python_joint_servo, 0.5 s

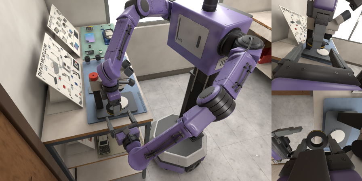R joints 112 -15 37 54 -11 -76 69, 570 52 978, 0 0 -100, -7 -100 0, 71. L joints 85 27 40 55 71 -97 75, 570 105 963, -7 -100 0, -100 7 0, 90. Torso joints 813. Base. Camera 739 575 1607, -34 -63 -70, -88 48 0
right.servo_j([1.954, -0.268, 0.647, 0.940, -0.192, -1.328, 1.209])
right.gripper.move(0.071)
left.servo_j([1.481, 0.471, 0.701, 0.954, 1.239, -1.695, 1.311])
left.gripper.move(0.090)
torso.move(0.813)
base.move(0.000, 0.000, 0.000)

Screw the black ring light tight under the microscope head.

right.servo_j([1.953, -0.267, 0.641, 0.960, -0.200, -1.301, 1.207])
right.gripper.move(0.067)
left.servo_j([1.485, 0.457, 0.700, 0.967, 1.239, -1.668, 1.292])
